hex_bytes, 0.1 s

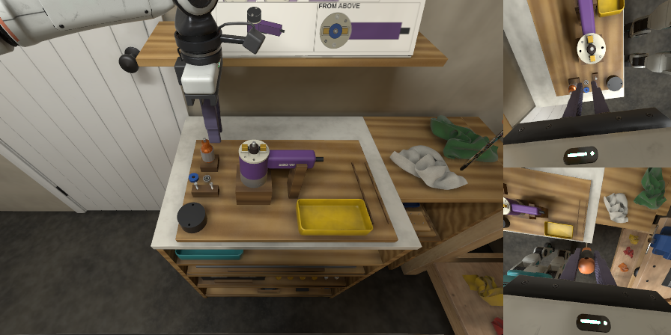R 374 170 258, 0 100 0, 100 0 0, 33. L -78 344 365, 0 100 1, 0 1 -100, 21. Base. Head 0 52. Camera 561, 0 79 62, 100 0 0

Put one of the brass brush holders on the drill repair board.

800800800800800800FFC8C883B7B8800800800D5E800800800800800
